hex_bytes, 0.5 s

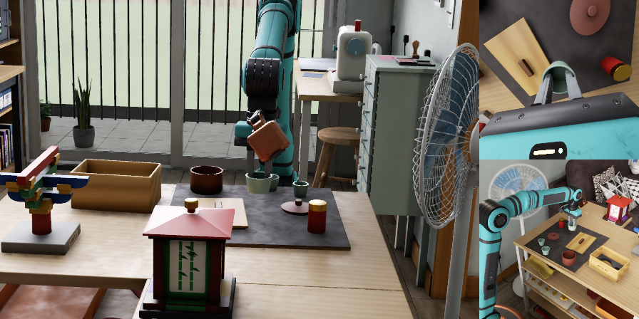R 59 502 1675, 0 100 0, 99 0 -15, 26. Camera 613, 1 27 96, 100 -3 0

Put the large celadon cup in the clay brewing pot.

C3147D77A7F37F67C4BC9
